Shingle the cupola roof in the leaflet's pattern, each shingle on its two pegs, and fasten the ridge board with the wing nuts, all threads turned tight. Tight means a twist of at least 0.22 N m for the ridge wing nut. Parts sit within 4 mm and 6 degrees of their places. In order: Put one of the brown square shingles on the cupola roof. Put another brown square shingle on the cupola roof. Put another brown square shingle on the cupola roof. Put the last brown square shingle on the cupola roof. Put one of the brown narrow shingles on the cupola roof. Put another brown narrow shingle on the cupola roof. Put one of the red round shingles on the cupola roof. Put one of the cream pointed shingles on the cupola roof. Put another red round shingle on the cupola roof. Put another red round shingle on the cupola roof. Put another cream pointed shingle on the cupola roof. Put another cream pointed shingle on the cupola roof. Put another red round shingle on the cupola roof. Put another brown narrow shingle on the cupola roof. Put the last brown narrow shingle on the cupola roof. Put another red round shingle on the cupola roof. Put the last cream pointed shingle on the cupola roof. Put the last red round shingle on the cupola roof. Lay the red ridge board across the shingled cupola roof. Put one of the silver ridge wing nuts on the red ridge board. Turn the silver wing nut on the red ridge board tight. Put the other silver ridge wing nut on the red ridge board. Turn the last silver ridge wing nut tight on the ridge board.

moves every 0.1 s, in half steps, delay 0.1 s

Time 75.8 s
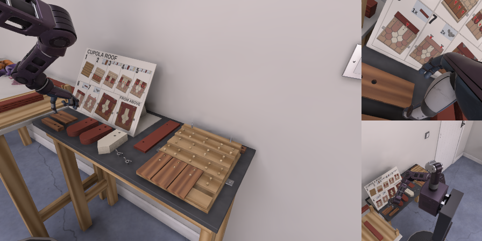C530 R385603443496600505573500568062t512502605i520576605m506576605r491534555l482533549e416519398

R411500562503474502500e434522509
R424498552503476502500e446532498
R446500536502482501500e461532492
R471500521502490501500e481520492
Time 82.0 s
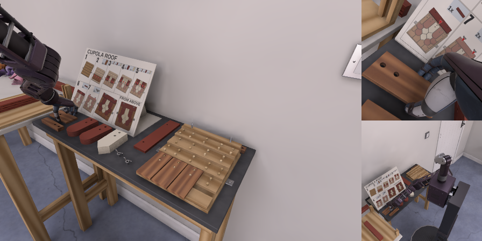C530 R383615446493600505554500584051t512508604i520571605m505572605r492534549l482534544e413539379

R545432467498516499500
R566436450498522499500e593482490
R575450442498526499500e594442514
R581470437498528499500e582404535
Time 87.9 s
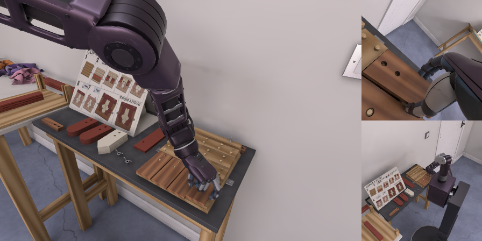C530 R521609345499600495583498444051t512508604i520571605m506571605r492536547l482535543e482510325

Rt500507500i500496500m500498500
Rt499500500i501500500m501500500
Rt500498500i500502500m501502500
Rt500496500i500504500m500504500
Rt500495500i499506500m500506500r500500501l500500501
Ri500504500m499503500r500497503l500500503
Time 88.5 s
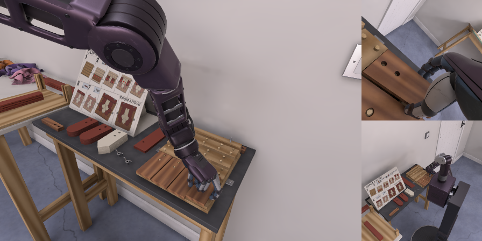C530 R521609345499600495583498444055t512505605i520573605m506574605r492536547l482535543e482510325

Rt500498500r500499504l500499503
Rr500498504l501498504
Rr500500505l500499503
hold
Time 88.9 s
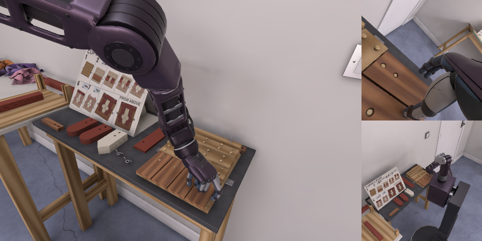C530 R521609345499600495583498444063t512502605i520577605m505577605r492534551l482534546e482510325

R499494502l500500501
R497482500r500500502l501500501
R491474505500498500500l501499502
R477472512501492498500l500500501
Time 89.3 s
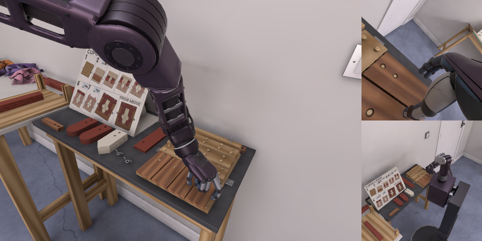C530 R521607345499600495583498444063t512502605i520577605m505577605r492534555l482533549e483509324

R453478526501486498500l500500501
R426490541500478500500e502490507
R408496554500472500500
R401500559500470500500
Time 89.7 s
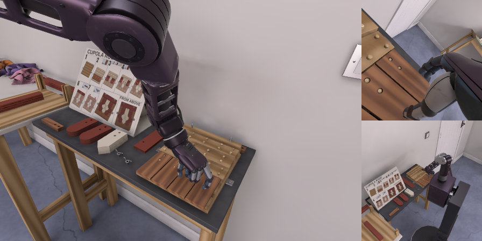C530 R513603350500600496588498453063t512502605i520577605m505577605r492534556l482533550e484506323

R397500561502470501500
R398500559502472501500e493514541
R400500558502472501500e490516548
R400500558500470500500e486520553
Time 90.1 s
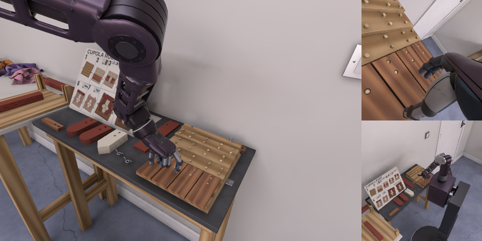C530 R492603362500600496596499472063t512502605i520577605m505577605r492534556l482533550e483508329

R398500557500470500500e481520562
R395500560502470501500e474508587
R400500561502470501500e465492608
R400500561500470500500e452488618
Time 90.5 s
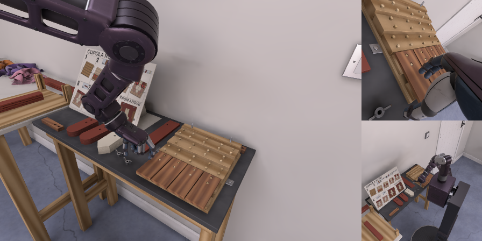C530 R472603374501600497600499493063t512502605i520577605m505577605r492534556l482533550e479512343

R400500558500472500500e441492612
R400498558500470500500e434494601
R401498556499470502500e429494592
R400498558500470503500e425498581
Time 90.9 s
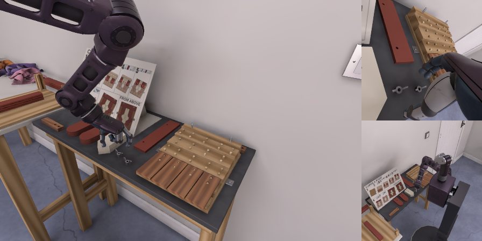C530 R451603386502600498599499515063t512502605i520577605m505577605r492534556l482533550e467510366

R397500558502472501500e424502569
R398500559502472501500e422508558
R397500558500470500500e424508549
R400498558500470500500e425508542
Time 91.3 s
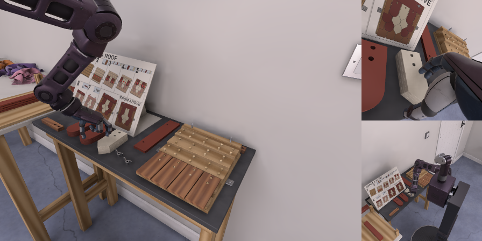C530 R431603399501600499594499535063t512502605i520577605m505577605r492534556l482533550e451510381

R400498558502470501500e427506536
R400498558502470501500e427506531
R399500555502470501500e435516520
R398500557502470501500e447532506
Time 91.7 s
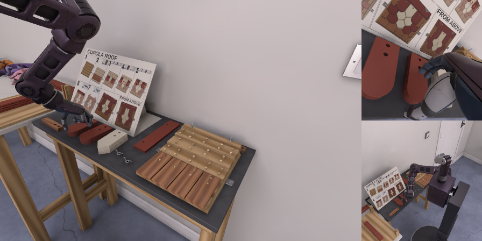C530 R410603411501600499584499554063t512502605i520577605m505577605r492534556l482533550e435512389

R400500558502470501500e454544496
R400498558502470501500e449548493
R402502557502470501500e446548490
R404506556502470501500e440550485
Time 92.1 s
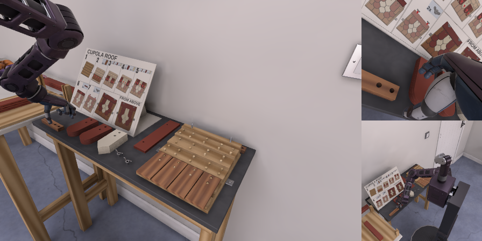C530 R389603423501600499571500571063t512502605i520577605m505577605r492534556l482533550e424520390

R418512547502474501500e443546482
R440518534502480501500e451540481
R467518519e469528485
R487510507502496501500e486514492
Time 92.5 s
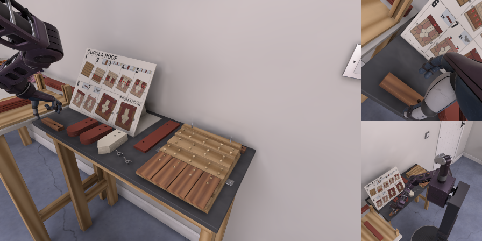C530 R372606433501600499557501582063t512502605i520577605m505577605r492534556l482533550e412529386

hold
hold
hold
R500500500
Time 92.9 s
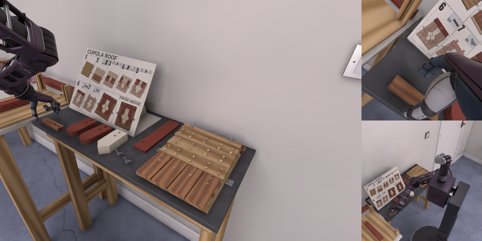C530 R371607434500600499555501583063t512502605i520577605m505577605r492534556l482533550e410530385

hold
R500502500t500512500i500487500m500488500
R500504500
R498506499t500511500i500488500m500488500e499514492
R498506499t500503500m500495500e500518487
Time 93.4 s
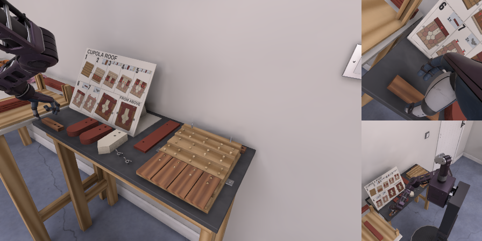C530 R371607434500600499555501583045t512510605i520567605m505568605r492534556l482533550e410531385

R500508500t500503500i500497500m500497500e499516489
R502508501t500503500e499512492
R500508500t500502500i499498500m500499500e499514492
R500506500501500498500t501507499i499496500m500496500r500500498l500500498e498512490
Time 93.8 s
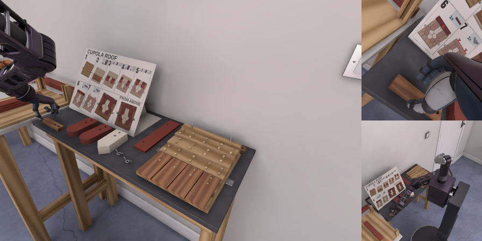C530 R371609434500600499555501584035t512515605i520562605m505562605r492534556l482533550e410534383

R500506500t500501500i500501500m500499500r500499500l500499500e498512490
R498508499i500501500e497512487
R498510499r500500501l500500501e496512489
R500514500t500499500m500501500e493512489
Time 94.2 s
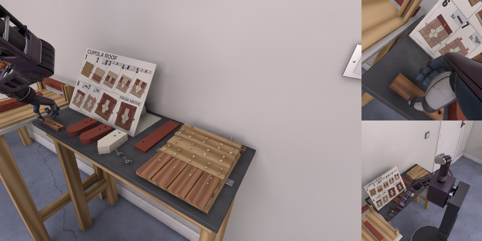C530 R371610434500600500555500584031t513518605i520561605m505561605r492533555l482532550e409536381

R500516500e492514488
R498514499e493514487
R498512499e494512488
R498508499e495508491
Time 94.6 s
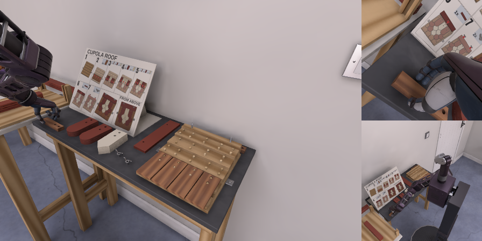C530 R371613434501600500555500584032t512517605i520561605m505562605r492534556l482533550e408539379

Re498506493
hold
hold
hold
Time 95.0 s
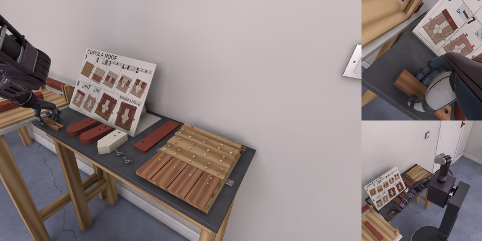C530 R371615434501600500555500584032t512517605i520561605m505562605r492534556l482533550e407541377

hold
hold
R501500498
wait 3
Rt500506500i500495500m500495500
hold
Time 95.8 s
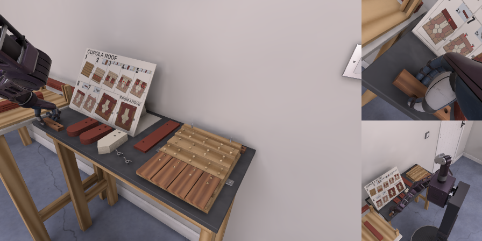C530 R371615434501600500555500584032t512517605i520561605m505562605r492534556l482533550e407541377

Ri500495500
Rt500500499i500495500m500495500
Rt500503499i500498499m500499499
Rt501509498i500497499m500498499r500500498l501500499
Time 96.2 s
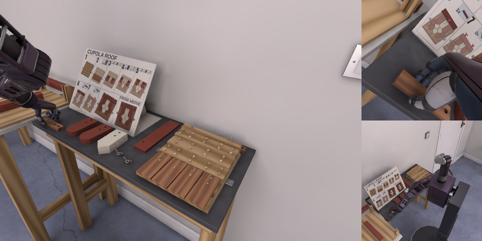C530 R371615434501600500555500584024t512520604i520556606m505556605r492534556l482533550e407541377

Rt501515497i500497499m500497499l501500498
Rt501513497i499495499m500496499r500500497
Ri499494498m500494498l501500498
Ri499493498r500500498l500500498
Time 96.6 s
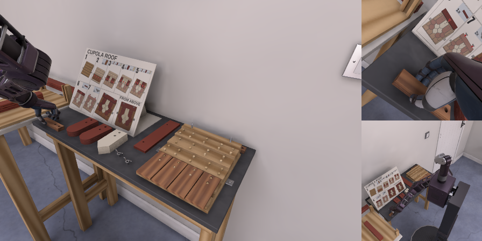C530 R371615434501600500555500584022t513523604i520557605m505557605r492534553l483533548e407541377

Rr500500498l500500498
Rr500500498l500500498
R498494499
R498484499r500500498l500501498
R505468497500496500500e529504495
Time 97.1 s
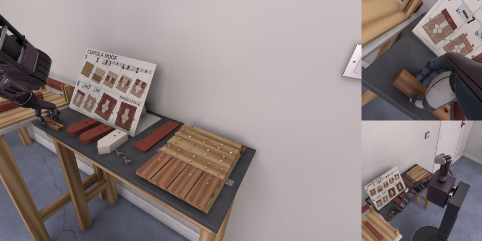C530 R371614434501600500555500584022t513523604i520557605m505557605r492534551l482533546e407541377

R518448491500490500500e559506491
R541440481502482501500r500501498l500501499e593494493
R568442470502472501500
R587458459500466500500
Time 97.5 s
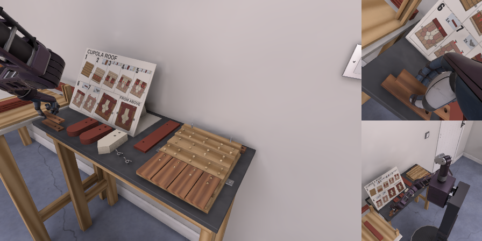C530 R375605432500600501549499587022t513523604i520557605m505557605r492534549l482534544e419540377

R596474454500462500500
R599490454500462500500t502511497r499501499l500501499e626464455
R597498453497462500500e614458451
R596500454497464500500e605454443
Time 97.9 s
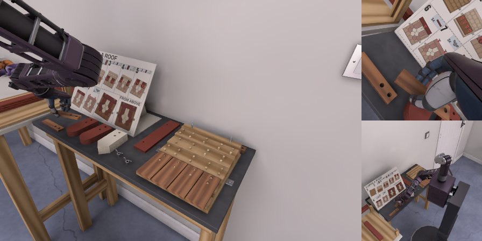C530 R394599424500600501525499597022t513523604i520557605m505557605r492535548l482535543e446535370

R597500453499464502500e598452435
R597498453500462500500e588448432
R597500453500462500500e578444432
R595500456499464502500
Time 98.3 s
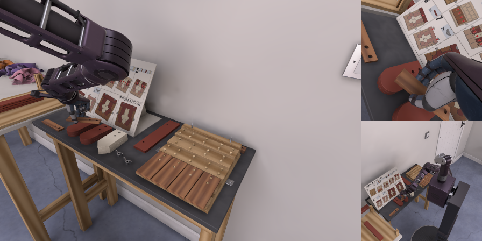C530 R414599414500600501499499600022t513522604i520557605m505557605r491535547l482536543e466525357

R595500456499464502500
R598498455497464500500
R598498455500464500500
R595500456500464500500
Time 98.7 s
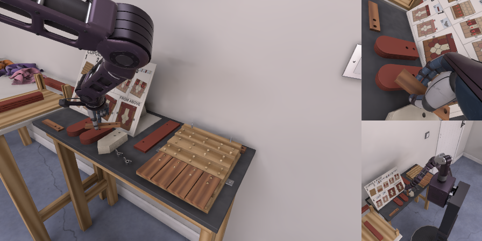C530 R435599405499600500473500596022t513522604i520557605m505557605r491535547l482536543e478513344

R595500456499462502500
R595498456499464502500
R596498457498464499500e506456505
R598500455498464499500t500511497r500501500e505482494
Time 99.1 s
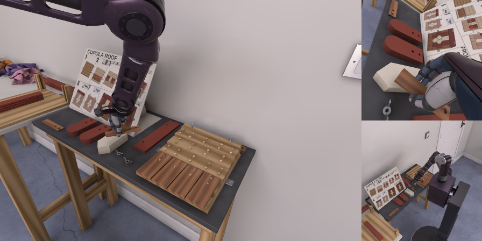C530 R455599395498600500449499586022t513522604i520557605m505557605r491535547l482536543e482501341

R595502456497464500500e503502487
R593510454497462500500e499526482
R592522456498462499500e493552489
R577530462498468499500e487564500
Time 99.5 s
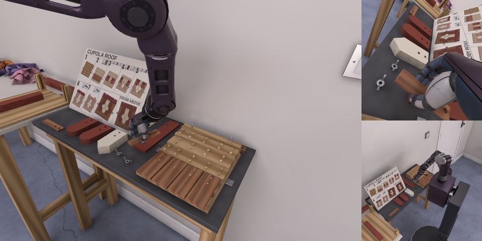C530 R475599386499600500428499569022t513522604i520556605m505557605r491536547l482536543e483501338

R555526473497474500500e481558508
R528516484498484499500
R511508493
hold
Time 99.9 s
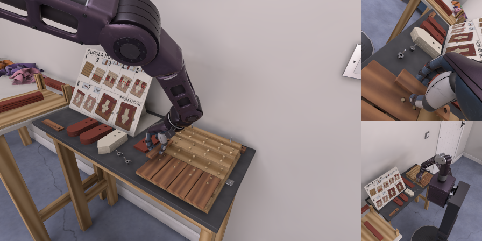C530 R488605380499600498416500554022t513522604i520556605m505557605r491536547l482536543e480511339

R496498502500500500500
hold
R497498500
hold
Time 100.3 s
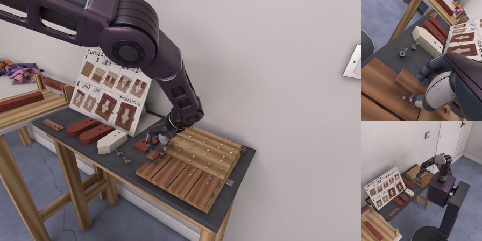C530 R488605380499600498416500554022t513522604i520556605m505557605r491536547l482536543e480512339

hold
hold
R496498499
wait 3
R497502500503502500500
R500506500506502499500
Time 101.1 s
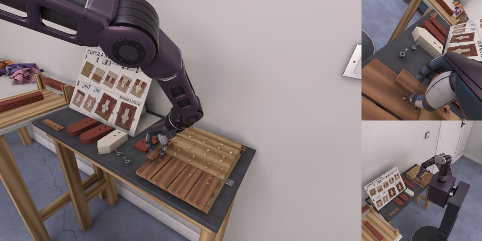C530 R488605380499600498416500554022t513522604i520556605m505557605r491536547l482536543e480512339

R500510500
R497512500e494520495
R497512500
R498508499
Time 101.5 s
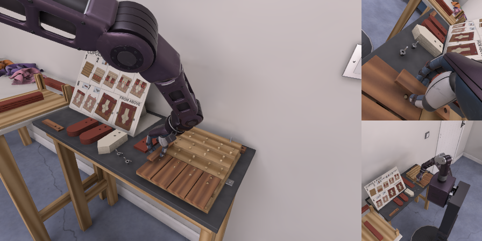C530 R488607380499600501416499555022t513522604i520556605m505557605r491536547l482536543e479515338

R497506500
hold
hold
hold
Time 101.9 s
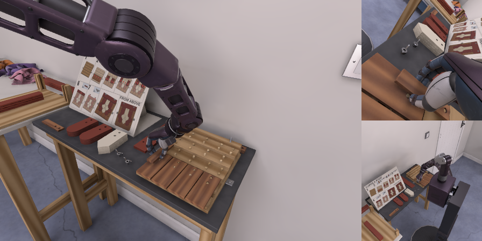C530 R488609380499600501416499555022t513522604i520556605m505557605r491536547l482536543e478517338

Rt500506499i500497499m500497499
Rt500501500i500499500m500499500
Rt500498500i500502500m500502500
Rt500496500i500505500m500504500
Rm500504500
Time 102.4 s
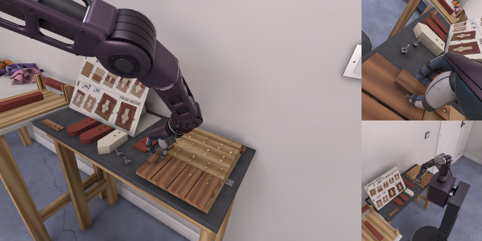C530 R488609380499600501416499555024t513521605i520557605m505557605r491536547l482536543e478517338

Rr500500501l500500501
Rt500498500m500502500r500498503l500498502
Rr500498505l501498505
Rr500500504l500499503
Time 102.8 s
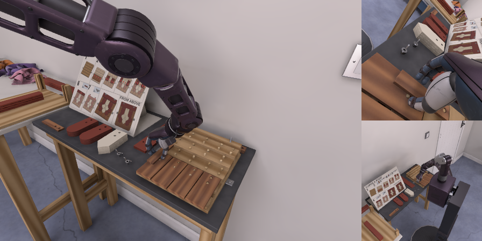C530 R488609380499600501416499555031t512518604i520561605m506561605r492535548l482535544e478517338

Rr500500502l501498503
R497494500r500500502l500499502
R497482500l501499502
R490468502500506500500r500500502
